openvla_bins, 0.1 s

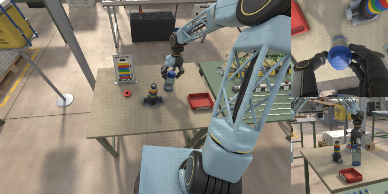R 187 -160 948, 0 58 81, -98 -17 12, 68, tips 0 -45 176, 30 35 177, 0 46 178, -30 34 177. Camera 828, 0 -58 -82

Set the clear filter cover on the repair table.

128 128 128 128 128 128 89 128 123 130 128 132 129 128 132 130 128 132 129
